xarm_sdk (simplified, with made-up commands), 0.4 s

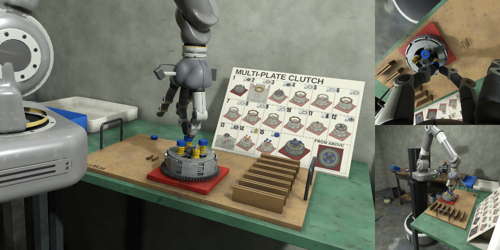R 506 69 134, 0 0 -100, 27 96 0, 6, tips 0 -16 176, 30 123 159, 0 13 178, -30 125 157. Camera -69 -545 360, 66 71 -25, 74 -66 7
arm.set_servo_cartesian([505.5, 69.3, 134.0, 179.9, 0.2, 164.3])
arm.set_gripper_position(33)
arm.move_thumb(0.0, -15.9, 175.8)
arm.move_index(30.3, 122.8, 158.7)
arm.move_middle(0.0, 13.3, 177.8)
arm.move_ring(-30.3, 124.7, 156.9)

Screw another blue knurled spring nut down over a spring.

arm.set_servo_cartesian([503.5, 68.6, 133.7, 180.1, 0.0, 211.8])
arm.set_gripper_position(35)
arm.move_thumb(0.0, -15.4, 175.6)
arm.move_index(30.3, 125.4, 156.3)
arm.move_middle(0.0, 13.1, 177.8)
arm.move_ring(-30.3, 124.2, 157.5)
